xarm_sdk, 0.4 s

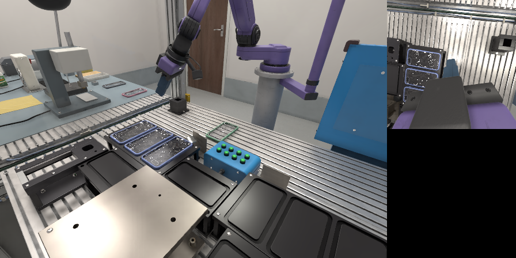R 488 216 173, 45 -22 -87, -45 -89 -1, 0. Camera 420 839 387, -6 -86 -51, -100 7 0
arm.set_servo_cartesian([487.6, 215.8, 172.5, -179.6, -30.0, -27.0])
arm.set_gripper_position(0)

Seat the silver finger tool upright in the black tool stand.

arm.set_servo_cartesian([467.9, 239.7, 165.3, -184.0, -26.1, -17.4])
arm.set_gripper_position(362)
